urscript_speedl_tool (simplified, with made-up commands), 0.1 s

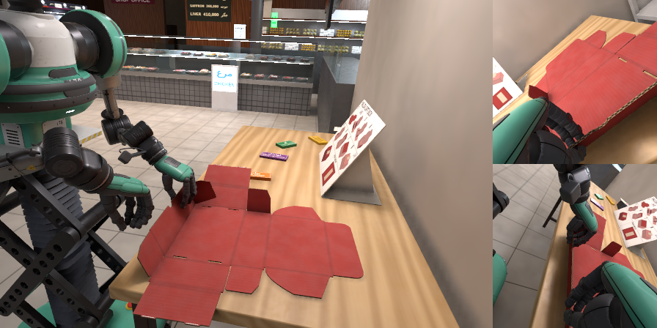R -238 368 532, 0 100 1, 48 -1 88, 2, tips 15 38 125, 21 55 126, 4 55 125, -12 56 122, -27 58 109. L -166 439 739, 9 100 -2, -98 9 20, 0, tips 16 -39 123, 23 -52 125, 5 -52 125, -13 -50 122, -28 -51 109. Base. Camera 487, 2 39 92, 100 -4 0

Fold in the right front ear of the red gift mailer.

right: speedl(in_tool([0.000, 0.000, 0.000, 0.00, 0.00, 0.00]), a=5)
right: rq_move(251)
right: set_thumb([0.000, 0.000, 0.000])
right: set_index([0.000, 0.000, 0.000])
right: set_middle([0.000, 0.000, 0.000])
right: set_ring([0.000, 0.000, 0.000])
right: set_little([0.000, 0.000, 0.000])
left: speedl(in_tool([-0.004, -0.034, -0.001, -0.75, 0.01, 0.18]), a=5)
left: rq_move(255)
left: set_thumb([0.000, 0.000, 0.000])
left: set_index([0.000, 0.000, 0.000])
left: set_middle([0.000, 0.000, 0.000])
left: set_ring([0.000, 0.000, 0.000])
left: set_little([0.000, 0.000, 0.000])
set_base([0.000, 0.000, 0.00])
